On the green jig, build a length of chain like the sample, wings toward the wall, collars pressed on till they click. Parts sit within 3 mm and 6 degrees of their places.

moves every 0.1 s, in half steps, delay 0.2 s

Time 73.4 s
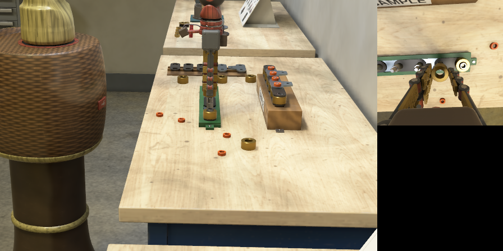C520 R520631702500600500497500400038e461475713

hold
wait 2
R499498499
R500500497
R500504497
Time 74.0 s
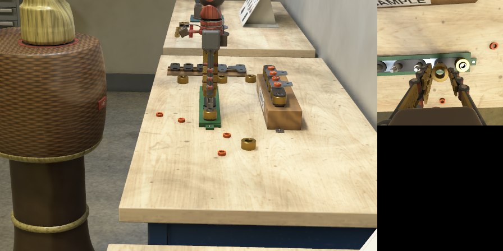C520 R520631702500600500497500400038e461475713

R499506499
R499508499
R499508499
R497508497
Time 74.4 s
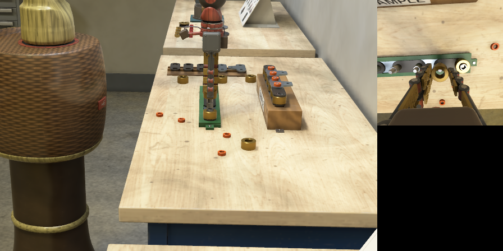C520 R520633702500600500497500400038e462476713

R496508499
R496508499
R497508500
R499508499
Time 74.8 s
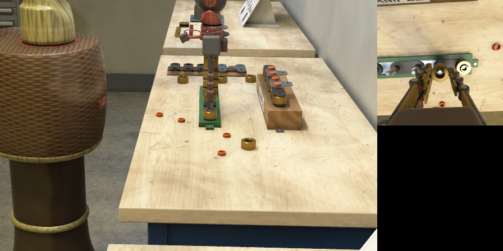C520 R520635702500600500497500400038e463477713

R499508499
R497510497
R496510499
R497508500
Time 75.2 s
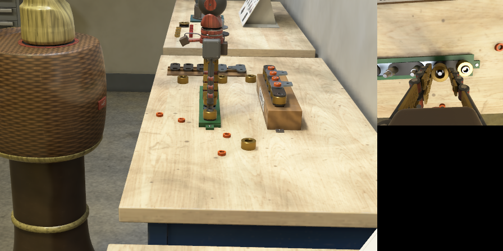C520 R520638702500600500497500400038e465479713

R497506500
R499508499
R497508497
R497508497
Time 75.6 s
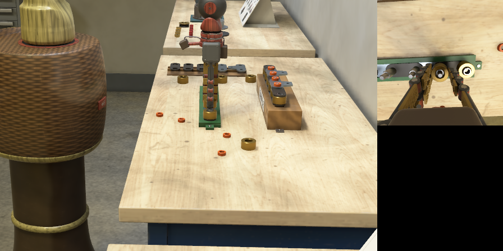C520 R520640702500600500497500400038e466481712

R499508499
R497506500
hold
hold
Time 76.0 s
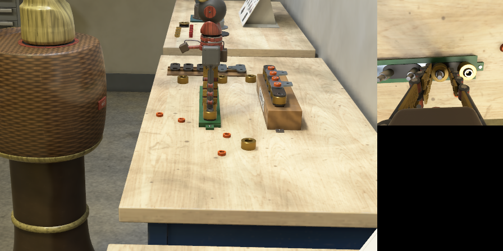C520 R520643702500600500497500400038e468482712

hold
hold
R499498499500500500510
hold
hold
Re513498496
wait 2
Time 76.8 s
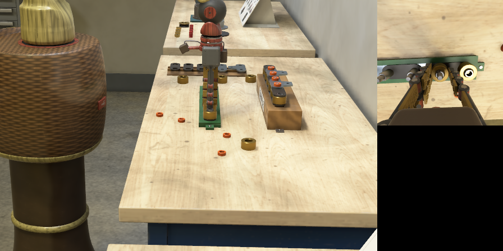C520 R520643702500600500497500400038e468483712

hold
hold
R496480499
R496452499
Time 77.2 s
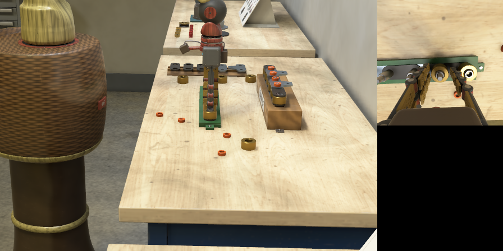C520 R520643702500600500497500400048e469482712

R504430484501500499506
R514424458
R523440427
R532466401
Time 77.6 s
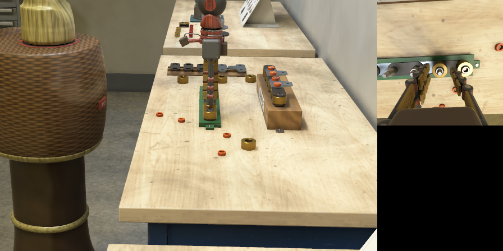C520 R520636701500600500497500400048e464478712

R539488389
R540498384
R542498386
R537498387
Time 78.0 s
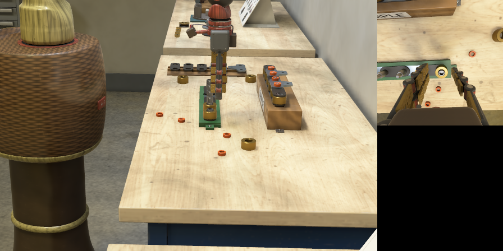C520 R526628684500600501497501400054e463477704

R537500387
R537506387
R537520390
R536534397
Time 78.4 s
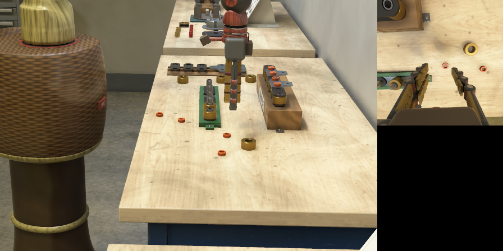C520 R534628661499600501497501400054e468484692

R529546418
R516552451
R506540480
R500520497
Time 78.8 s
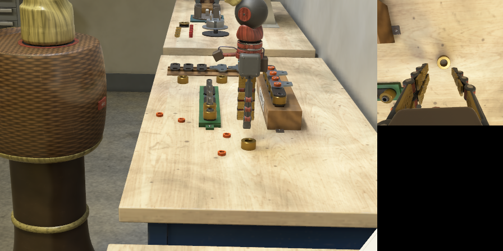C520 R542635640499600501496501400054e473496680

hold
hold
hold
hold
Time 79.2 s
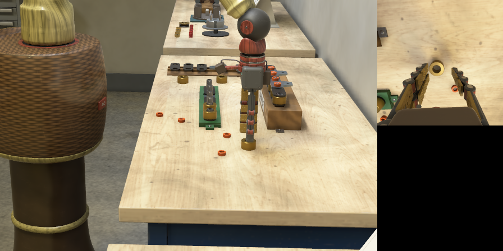C520 R543641637500600501496501400054e475501677

hold
R499496504
hold
hold
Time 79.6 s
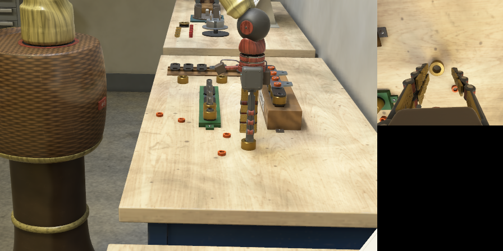C520 R543641637500600500496500400054e475501678

hold
R499512510
R500526517
R498536516
R501528507
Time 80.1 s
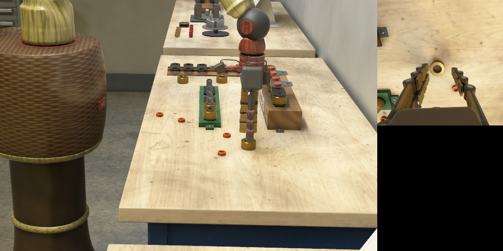C520 R543641638500600500496500400054e476501678

R499516501
hold
hold
R497496503499500499476
